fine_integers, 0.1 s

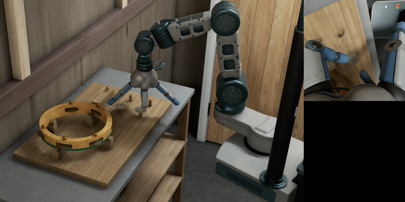R 489 176 927, 0 -1 -100, -68 73 0, 46, tips 0 -32 128, 124 0 139, 0 33 128, -124 0 138. Camera -557 1405 1928, 54 -66 -52, -76 -65 4
48908,17565,92731,11495,-29162,108,4574,0,-3220,12827,12359,0,13856,0,3254,12767,-12402,0,13814

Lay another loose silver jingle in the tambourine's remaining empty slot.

48980,17170,92063,11429,-29203,162,4568,0,-3164,12804,12369,0,13859,0,3191,12755,-12373,0,13772
